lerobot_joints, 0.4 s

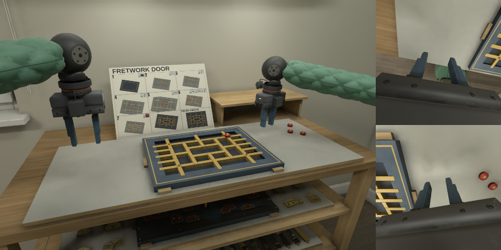R joints 89 52 -79 103 91 -100 39, 780 -282 71, 0 0 -100, 21 -98 0, 32. L joints 119 65 -104 118 106 -95 51, 645 351 156, 0 0 -100, -1 -100 0, 45. Torso joints 447. Base. Camera 65 252 416, 88 -26 -39, -29 -96 -1
{"right_j1.pos": 88.9, "right_j2.pos": 51.6, "right_j3.pos": -78.9, "right_j4.pos": 102.7, "right_j5.pos": 91.5, "right_j6.pos": -99.8, "right_j7.pos": 39.0, "right_grip.pos": 29, "left_j1.pos": 118.9, "left_j2.pos": 65.3, "left_j3.pos": -104.1, "left_j4.pos": 118.0, "left_j5.pos": 105.7, "left_j6.pos": -95.3, "left_j7.pos": 51.4, "left_grip.pos": 41, "t1.pos": 446.8, "forward.pos": 0.0, "left.pos": 0.0, "turn_left.pos": 0.0}

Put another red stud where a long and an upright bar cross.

{"right_j1.pos": 88.1, "right_j2.pos": 58.2, "right_j3.pos": -78.3, "right_j4.pos": 101.2, "right_j5.pos": 90.6, "right_j6.pos": -99.9, "right_j7.pos": 40.5, "right_grip.pos": 29, "left_j1.pos": 118.7, "left_j2.pos": 65.2, "left_j3.pos": -104.2, "left_j4.pos": 118.0, "left_j5.pos": 105.5, "left_j6.pos": -95.1, "left_j7.pos": 51.4, "left_grip.pos": 41, "t1.pos": 449.7, "forward.pos": 0.0, "left.pos": 0.0, "turn_left.pos": 0.0}
